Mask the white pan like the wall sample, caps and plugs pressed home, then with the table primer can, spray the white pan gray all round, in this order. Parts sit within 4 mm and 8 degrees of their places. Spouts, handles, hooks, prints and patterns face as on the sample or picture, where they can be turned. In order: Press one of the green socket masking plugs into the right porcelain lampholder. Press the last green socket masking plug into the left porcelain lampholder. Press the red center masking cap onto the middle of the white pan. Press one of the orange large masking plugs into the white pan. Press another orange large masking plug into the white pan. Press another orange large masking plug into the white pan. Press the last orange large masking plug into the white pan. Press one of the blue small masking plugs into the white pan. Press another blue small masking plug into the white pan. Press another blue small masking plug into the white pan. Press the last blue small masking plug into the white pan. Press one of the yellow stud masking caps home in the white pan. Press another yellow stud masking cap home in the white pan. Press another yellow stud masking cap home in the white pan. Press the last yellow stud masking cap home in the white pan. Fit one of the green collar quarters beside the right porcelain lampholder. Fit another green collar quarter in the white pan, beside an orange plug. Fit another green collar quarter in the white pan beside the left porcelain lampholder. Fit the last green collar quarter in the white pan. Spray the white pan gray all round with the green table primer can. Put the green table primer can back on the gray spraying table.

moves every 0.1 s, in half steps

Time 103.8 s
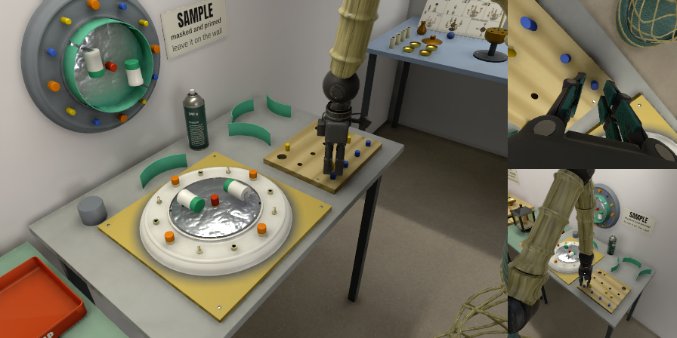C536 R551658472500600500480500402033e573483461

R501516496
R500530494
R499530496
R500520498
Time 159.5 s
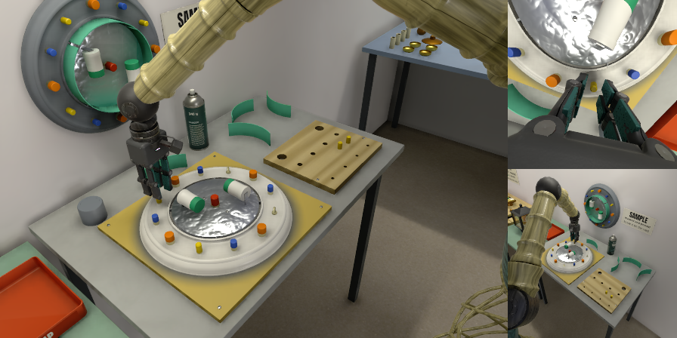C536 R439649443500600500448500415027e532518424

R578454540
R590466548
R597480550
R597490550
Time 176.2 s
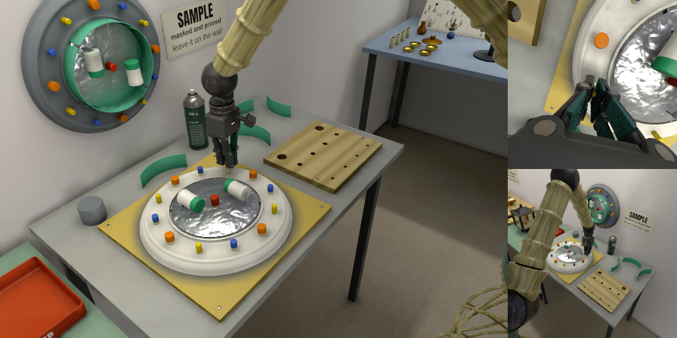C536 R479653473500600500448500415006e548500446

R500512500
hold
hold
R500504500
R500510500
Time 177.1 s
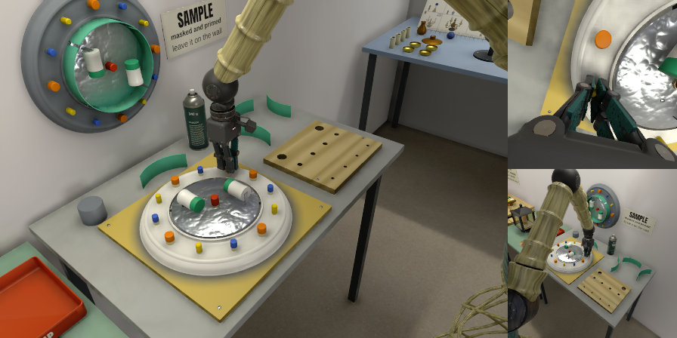C536 R479657473499600500448500415006e546503447

R500522500
hold
hold
R500528500
R500534500
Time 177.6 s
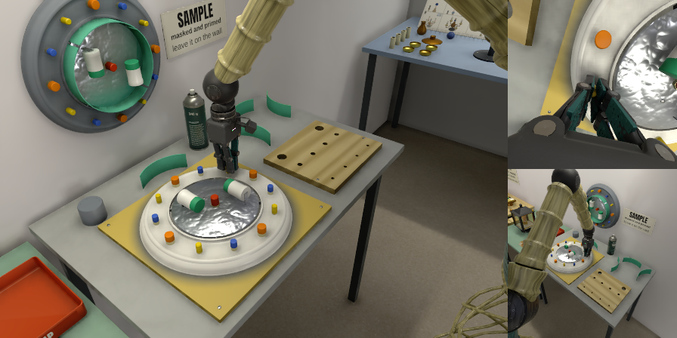C536 R479657473499600500448500415006e546503447

hold
hold
R500518500
R500504500500500498521
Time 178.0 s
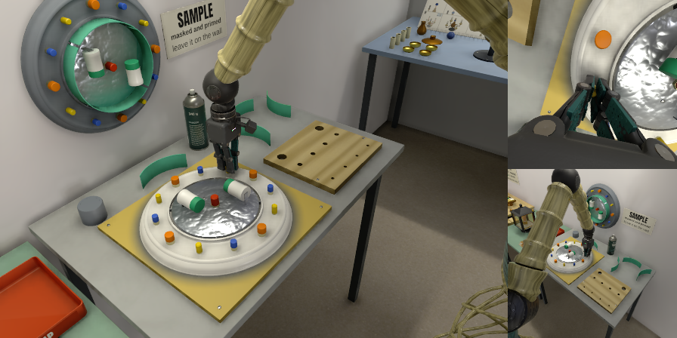C536 R479657473500600500448500415006e546503447

R500502500
hold
hold
hold
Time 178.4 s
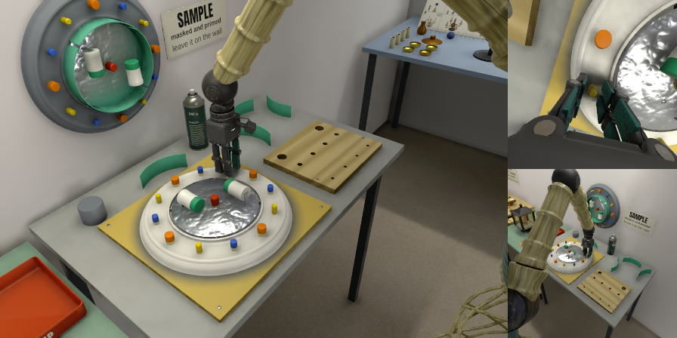C536 R479657473500600500448500415027e546503447

hold
hold
R500478500
R501456506500500500503
R511450534
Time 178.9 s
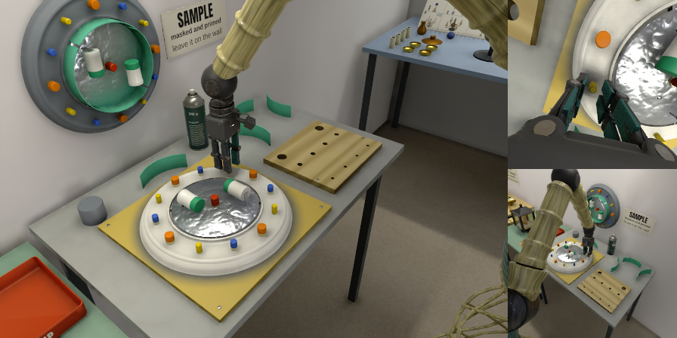C536 R479653473500600500448500415028e548500447

R519458569500498500500
R526472597500496500500
R529484606500496500500
R529492608500496500500
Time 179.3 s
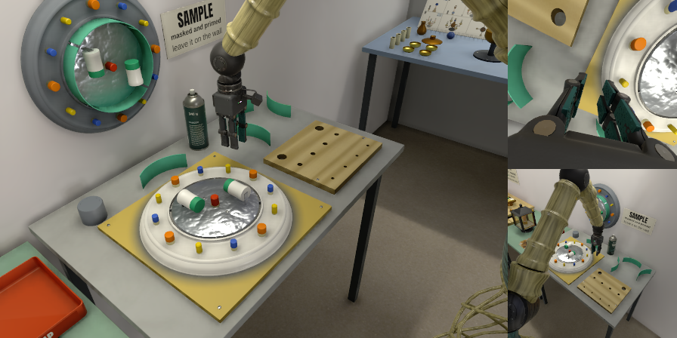C536 R484646492500600500450500413030e556498458

R529496606
R530500610500496500500
R530506610
R529516608502496500500
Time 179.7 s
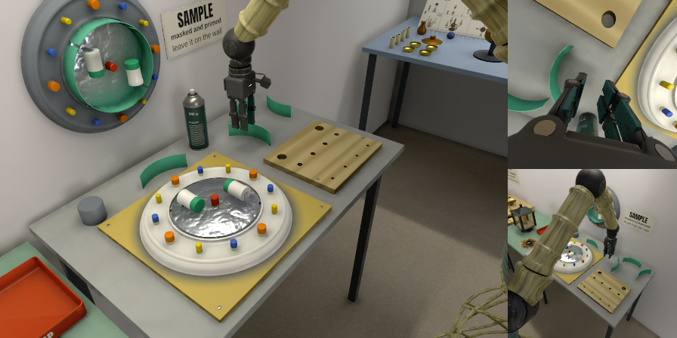C536 R490646516500600499452499412030e562501474

R527526600502496500500
R523536585
R518540565
R509526535
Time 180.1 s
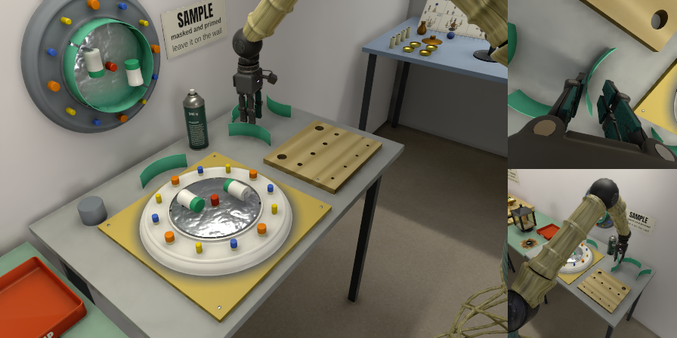C536 R495653535500600500454500411030e564510487

hold
R499498496502498501500
hold
R501498498500500500500
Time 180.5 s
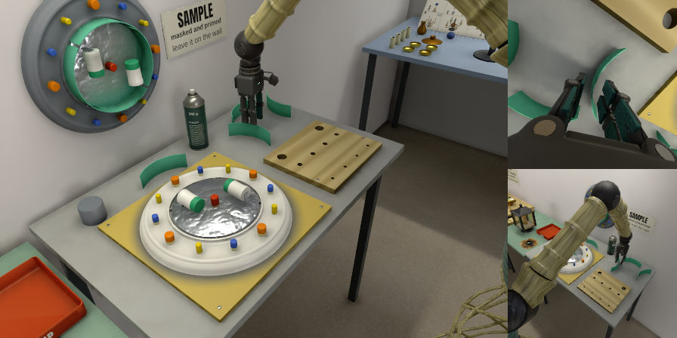C536 R496654536500600500455500411030e564511488

hold
hold
R500498498
hold
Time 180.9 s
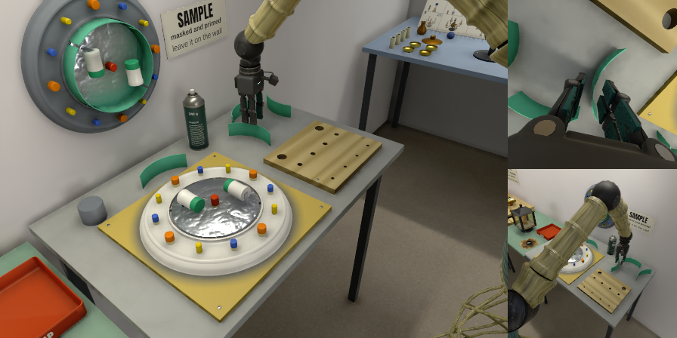C536 R496654537500600500454500411030e564511488

R500498498
hold
hold
hold
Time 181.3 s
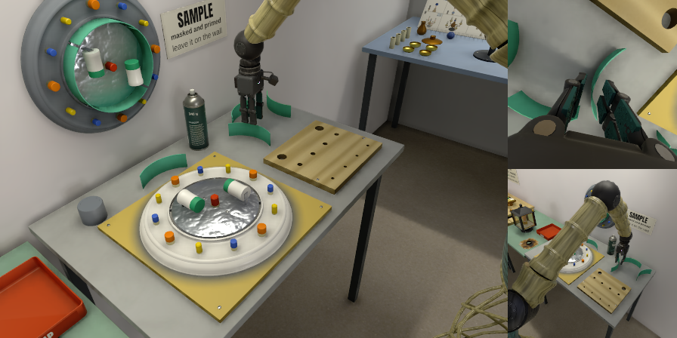C536 R496654536500600500454500411030e564511488

R500512494
R501526489
R500534492
R500530498
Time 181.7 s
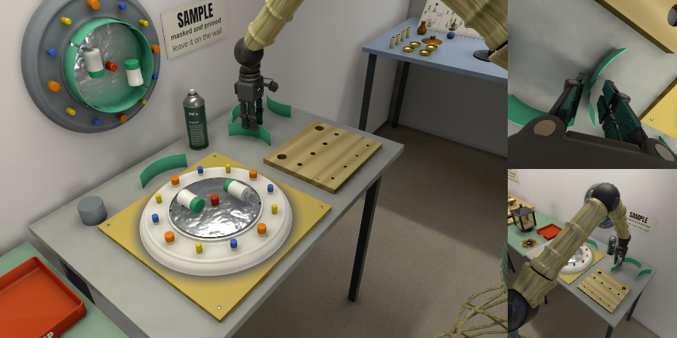C536 R495660535500600500454500411030e562513488

R502524500
R502514500
R501506498
hold
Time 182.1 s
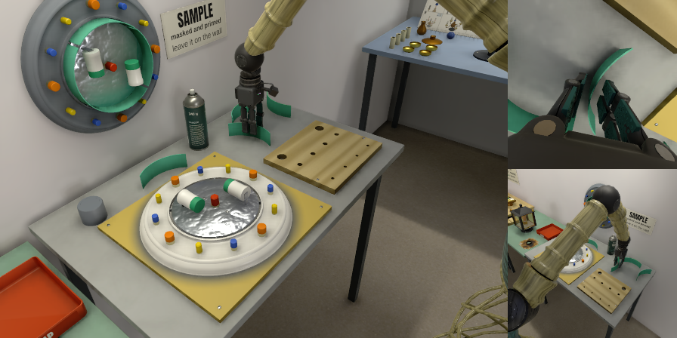C536 R496663535500600500454500411030e561516489

hold
R500500500500502500470
hold
hold
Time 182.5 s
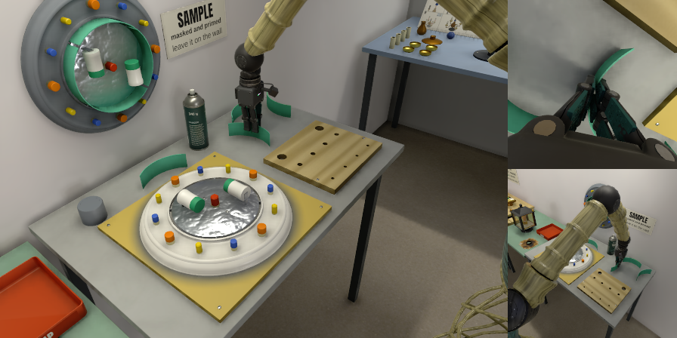C536 R496663535500600500454500411003e561516489

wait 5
R502498500
hold
hold
hold
R501484498
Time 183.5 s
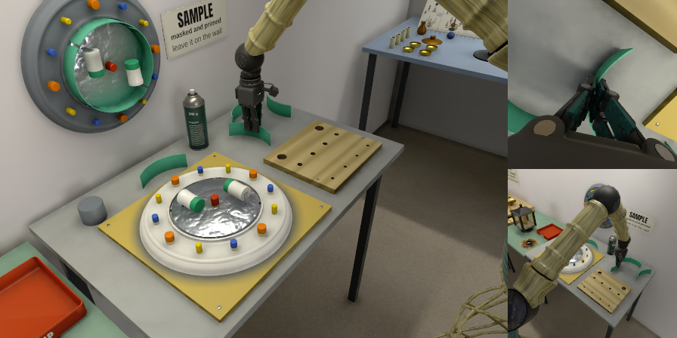C536 R496663535500600500454500411003e561516489

R501466496
R499442480
R496428458500502500500
R494426434500506500500
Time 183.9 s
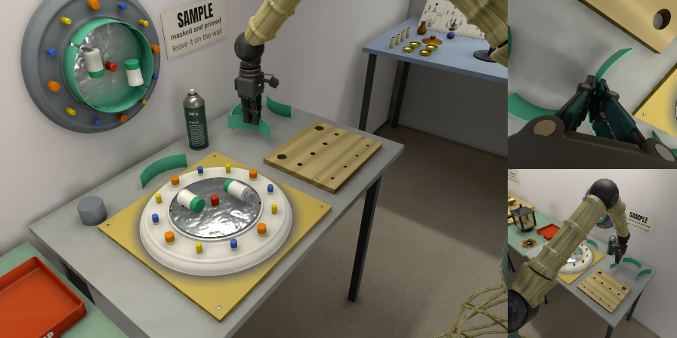C536 R496653531500600500453500412003e564507484

R494434419500508500500
R494452409500508498500
R494468403500508498500
R491484397500508498500
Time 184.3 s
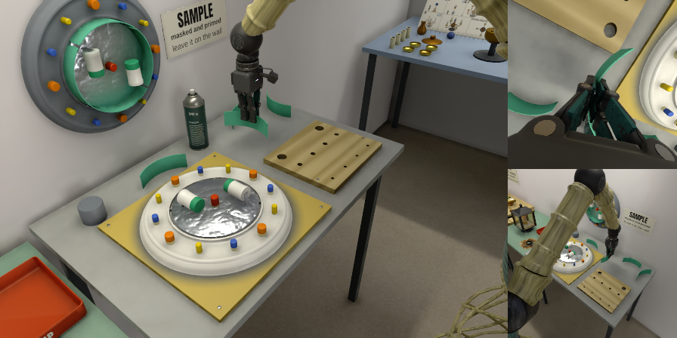C536 R494642512500600500448500415003e564496470

R490492395500508500500
R492498395500508500500
R494498394500508500500
R492500395498508500500
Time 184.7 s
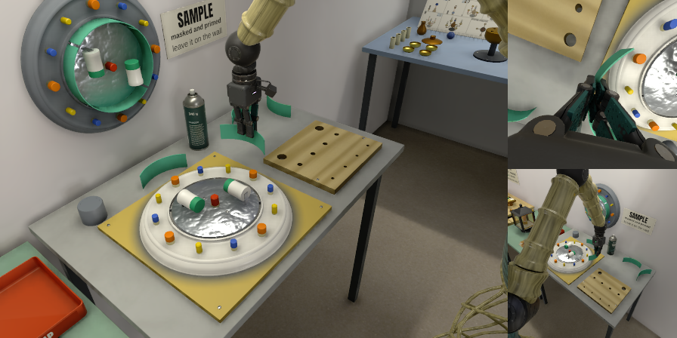C536 R492641489500600501443501418003e560490453

R493502397498506500500
R493504397498506500500
R492506401500508498500
R492510411500506498500
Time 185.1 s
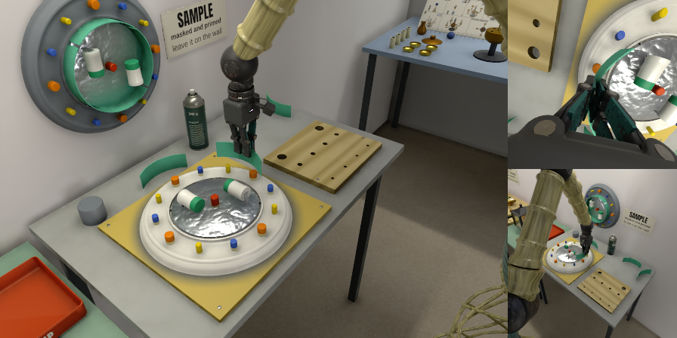C536 R491642467500600500438500421003e557488438

R495512429500504500500
R499510461
R501504487
hold
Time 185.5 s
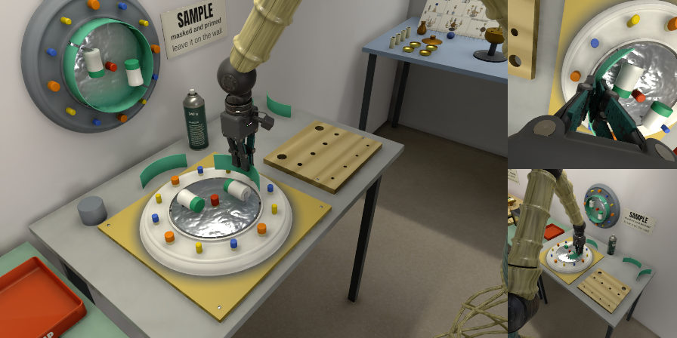C536 R490644457500600501437501423003e555489432

hold
R498520500
R498538500
R498540500
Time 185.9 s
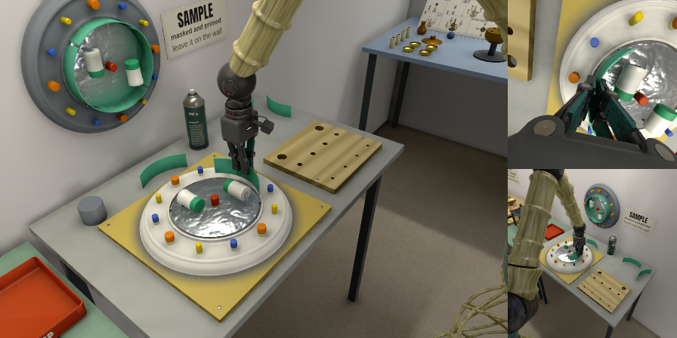C536 R490648457500600500437500422003e553491433

R500526500
R502518500
R502516500
R502514500
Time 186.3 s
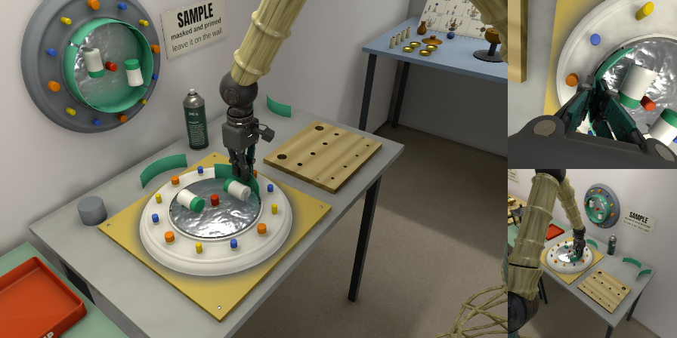C536 R490652457498600501437500422003e551493434

R500512500
hold
hold
R500504500
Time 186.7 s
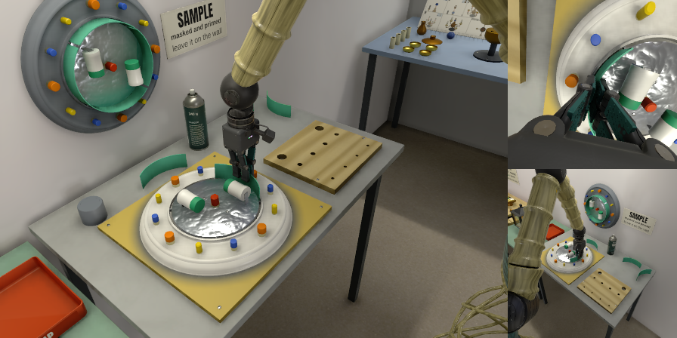C536 R490653457498600501437500422003e551494434

R500500498497500497512
hold
R502500500
hold
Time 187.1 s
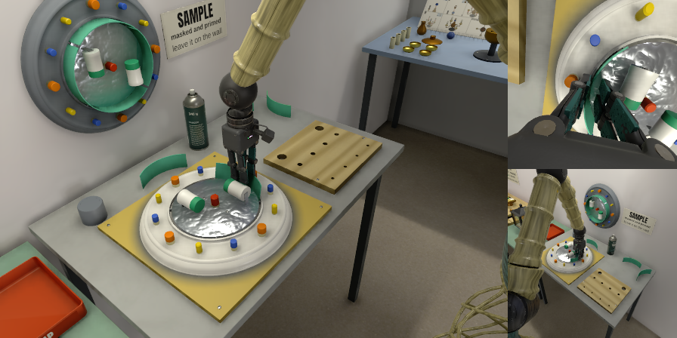C536 R490653457499600500437499422018e551494434

hold
R500498500
hold
hold
hold
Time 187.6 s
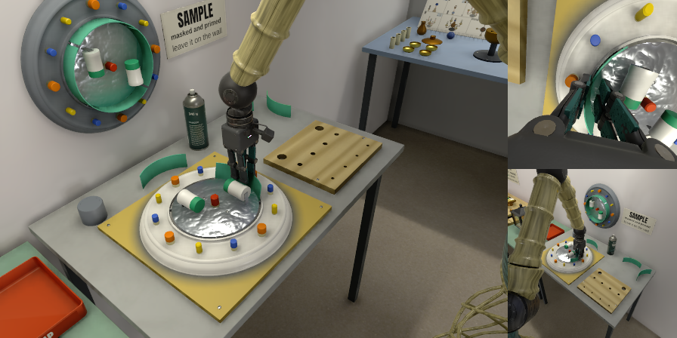C536 R490653457500600500437500422018e551494435

R500498500500500500482
hold
hold
R501502498
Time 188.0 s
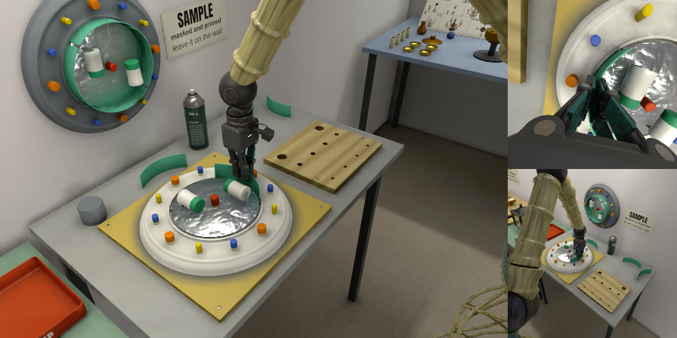C536 R490652457500600500437499422003e551493435

hold
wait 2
R500502500
hold
hold
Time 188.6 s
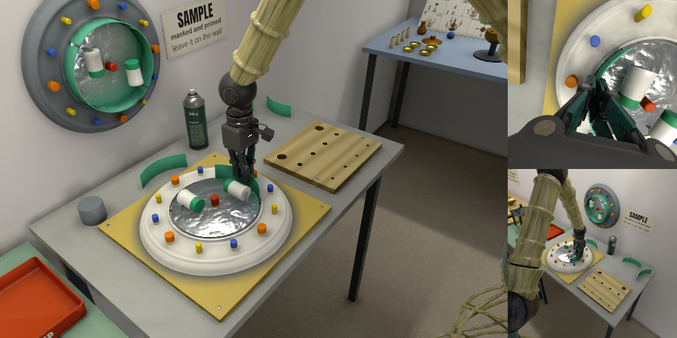C536 R490652457500600499437499422003e551494435

R501500498502502500500
R503498495502504500500
R503500495
R501502498
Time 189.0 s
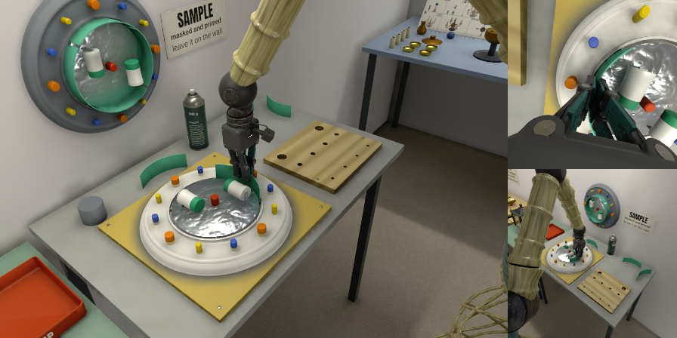C536 R490652457500600500436500423003e551493433

R500506498
R500510498
R501510498
hold
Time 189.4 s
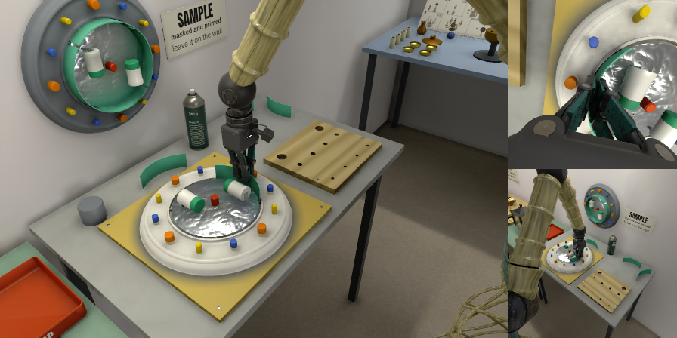C536 R490653457501600499436500423003e550494435

R501508498
hold
hold
R501504498
R502500500503502503512
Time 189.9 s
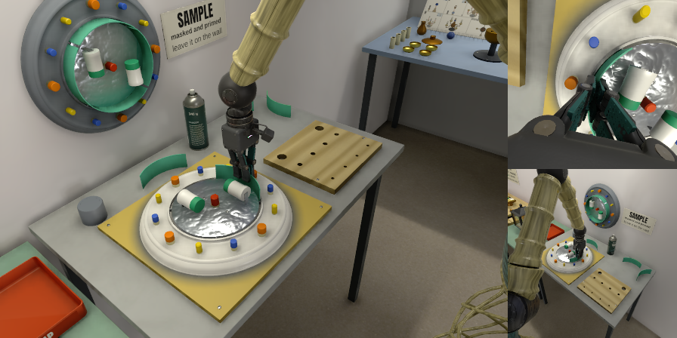C536 R490653457501600499436499423003e551494435

R500498500
R500500500502500501500
hold
hold
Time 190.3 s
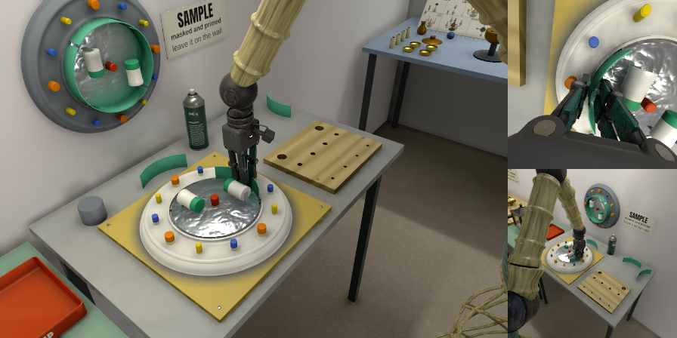C536 R490653457500600500435500424018e551494434

R500498498
hold
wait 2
R500472500
R500448506500502500512
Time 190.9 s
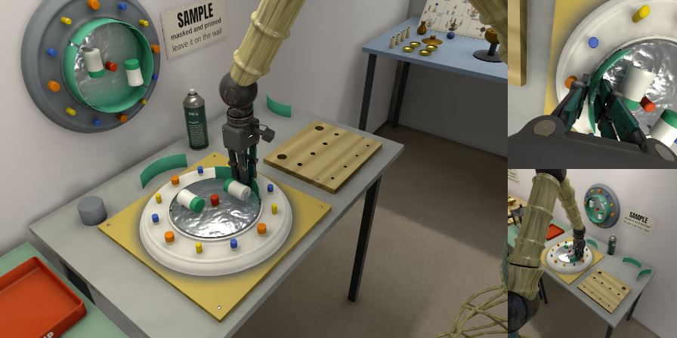C536 R490651457500600500435500424018e552492433

R499442535500512500500
R495456571500522500500
R492474599500532500500
R490486608498538500500
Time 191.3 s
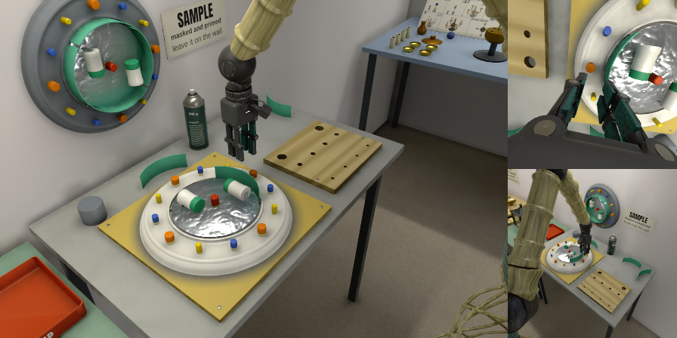C536 R489641470499600500425499434030e556489437

R490490610498540500500
R493494611500540502500
R491498612502540501500
R491500612500540502500
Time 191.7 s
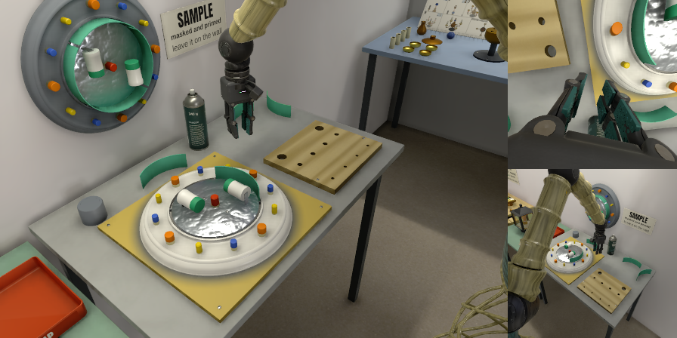C536 R487639495498600499408498460030e555494448

R491502612500540502500
R493500611500538502500
R491500612502538501500
R491500612502540501500
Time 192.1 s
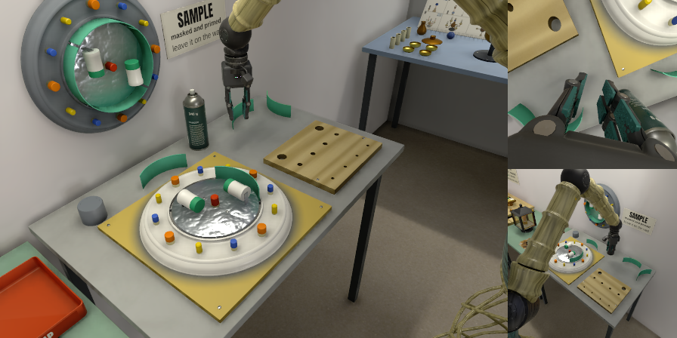C536 R485639520497600499401497488030e552502458

R491500612502540501500
R491502612502540501500
R492508609500540502500
R492516609500540502500
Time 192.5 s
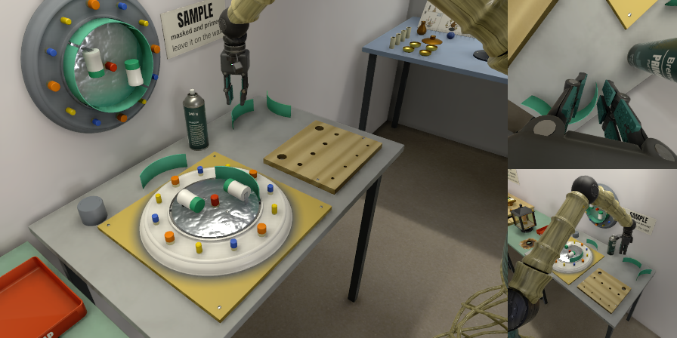C536 R483640544497600500402497519030e548513468

R491532605503540503500
R493548597503538503500
R494558576502528501500
R495558555502516501500
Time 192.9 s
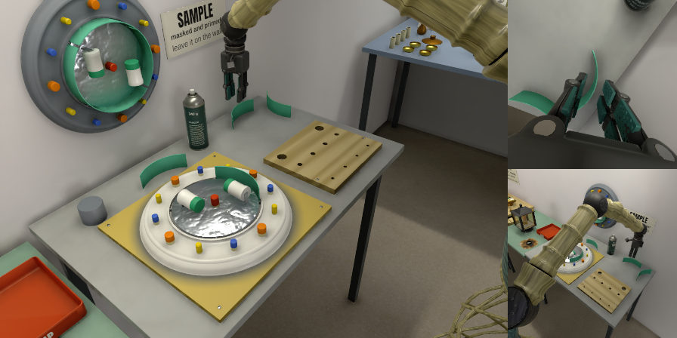C536 R482649565496600501410496544030e545530480

R499538527502508501500
hold
hold
hold
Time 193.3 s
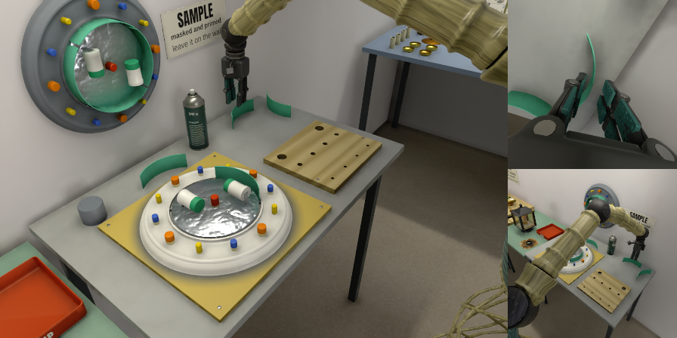C536 R482654568495600502412495547030e544536483

hold
hold
R500500498
R500500498
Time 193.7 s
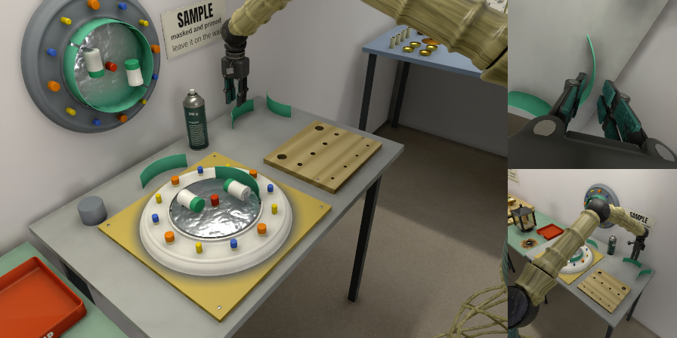C536 R481655568495600502412495547030e544536482

hold
hold
R499514496500498500500
R498528492500496500500
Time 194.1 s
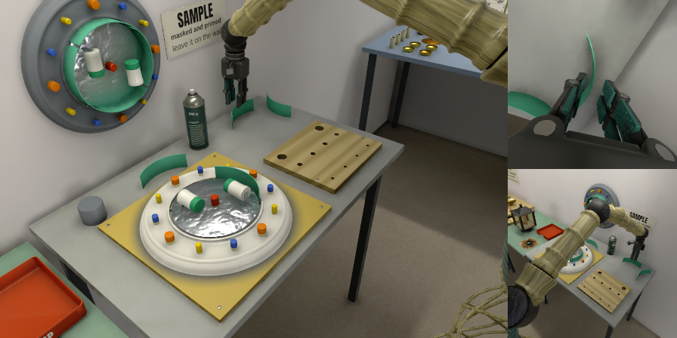C536 R481656568495600502412495547030e544536483

R499534494
R499532496
R501524498
R500514498500500500470
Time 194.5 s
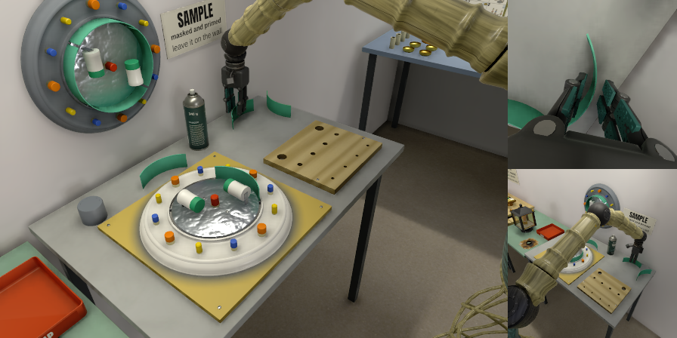C536 R481663567495600502411495546030e543541484

hold
hold
hold
R502496500
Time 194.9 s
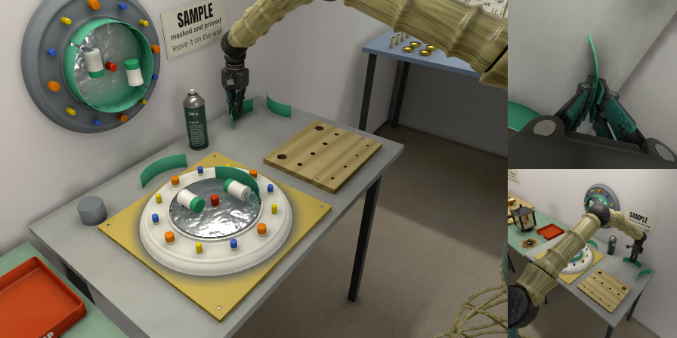C536 R481664567495600502411495546003e543541484

R500492500
R500486498
hold
hold
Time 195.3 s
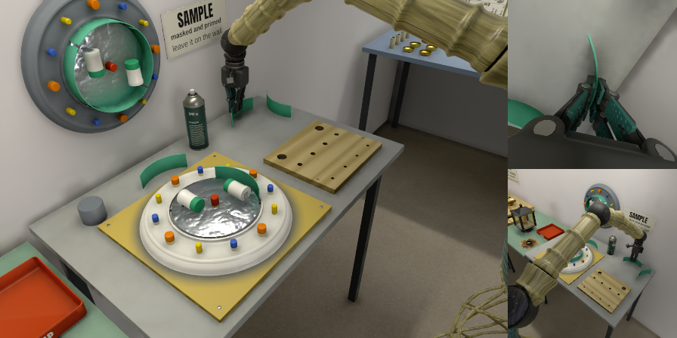C536 R481662567495600502411495546003e543540484

hold
hold
hold
R501496498
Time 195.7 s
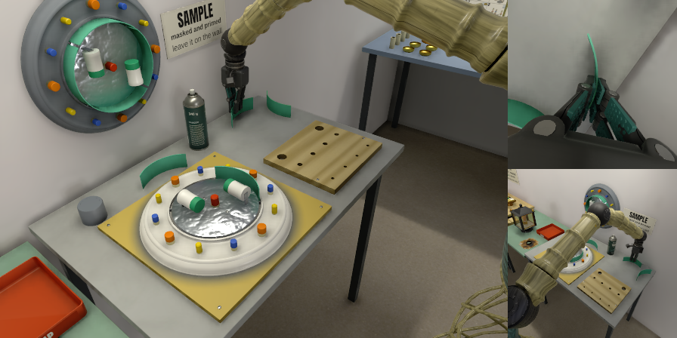C536 R481662567495600502411495546003e543540484

R501494498
hold
hold
hold
R502484500
